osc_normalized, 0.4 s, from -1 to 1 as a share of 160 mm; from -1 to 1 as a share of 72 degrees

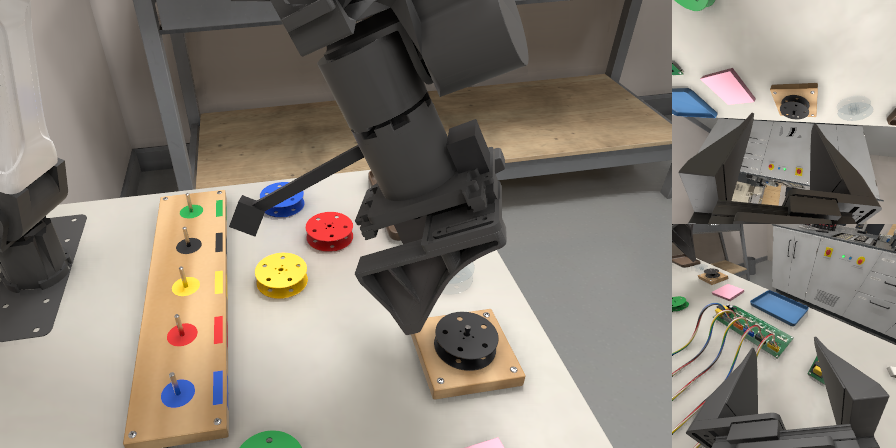R 281 -351 118, 81 48 -35, 58 -77 29, 75. L 425 108 91, 39 -25 -89, 38 92 -9, 75. Camera 323 -210 413, 10 78 -61, 99 -16 -3

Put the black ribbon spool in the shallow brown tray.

[0.000, 0.000, 0.000, 0.000, 0.000, 0.000, -1.00, 0.113, -0.049, -0.050, 0.074, -0.081, -0.111, -1.00]
